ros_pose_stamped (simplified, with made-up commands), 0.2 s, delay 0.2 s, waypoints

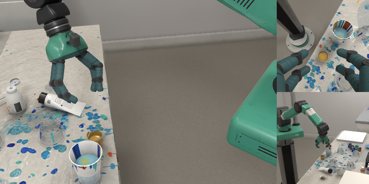R 499 254 168, -53 15 -84, 27 96 0, 54, tips 18 -35 147, 18 35 147, -18 34 146, -18 -34 146. Camera 36 657 658, 46 -62 -63, -81 -59 0
pose: {position: {x: 0.4994, y: 0.2540, z: 0.1682}, orientation: {x: -0.132, y: -0.949, z: -0.041, w: 0.282}}
gripper: {position: 0.0537}
thumb: {thumb_x: 0.0184, thumb_y: -0.0348, thumb_z: 0.1467}
index: {index_x: 0.0184, index_y: 0.0349, index_z: 0.1466}
middle: {middle_x: -0.0184, middle_y: 0.0344, middle_z: 0.1462}
ring: {ring_x: -0.0184, ring_y: -0.0345, ring_z: 0.1461}

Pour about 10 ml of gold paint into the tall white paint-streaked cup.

finished: true
